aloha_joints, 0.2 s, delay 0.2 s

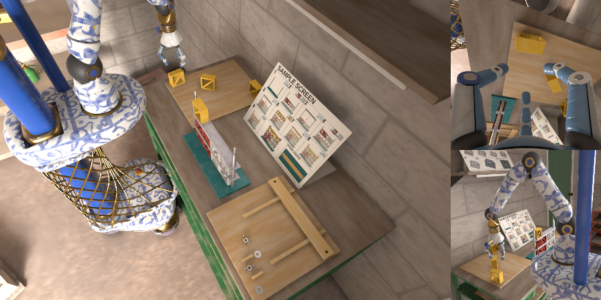R joints -20 23 3 120 -9 38 44, 420 134 171, 2 -7 -100, 97 -23 3, 66, tips 0 -41 146, 36 21 146, -35 21 146. Torso joints 583. Base. Camera 105 -931 992, 28 51 -81, 88 -47 0
[-0.356, 0.401, 0.058, 2.101, -0.160, 0.660, 0.769, 0.47, 0.000, -0.041, 0.146, 0.036, 0.021, 0.146, -0.035, 0.021, 0.146, 0.583, 0.000, 0.000, 0.000]

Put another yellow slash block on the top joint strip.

[-0.478, 0.563, 0.019, 2.018, -0.129, 0.585, 1.023, 0.46, 0.000, -0.041, 0.146, 0.036, 0.021, 0.146, -0.035, 0.021, 0.146, 0.583, 0.000, 0.000, 0.000]
